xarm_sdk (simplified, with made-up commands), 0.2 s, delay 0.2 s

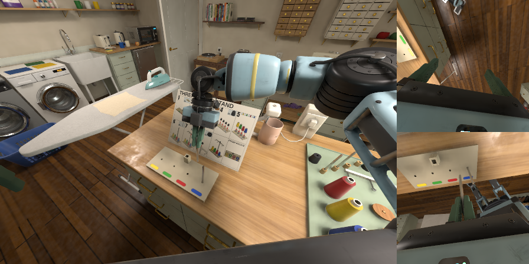R 464 -33 224, -34 17 -93, -51 -86 3, 7. L 281 396 311, 0 0 -100, -43 90 0, 110. Base. Camera 147 -8 565, 74 -7 -67, -10 -100 0
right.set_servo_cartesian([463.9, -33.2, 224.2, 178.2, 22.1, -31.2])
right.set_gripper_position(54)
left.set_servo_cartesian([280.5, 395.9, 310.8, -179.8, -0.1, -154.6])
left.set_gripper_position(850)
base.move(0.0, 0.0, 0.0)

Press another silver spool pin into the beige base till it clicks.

right.set_servo_cartesian([465.8, 8.3, 152.6, 178.4, 22.1, -37.3])
right.set_gripper_position(0)
left.set_servo_cartesian([280.5, 395.6, 311.2, -179.8, -0.1, -154.6])
base.move(0.0, 0.3, 0.0)
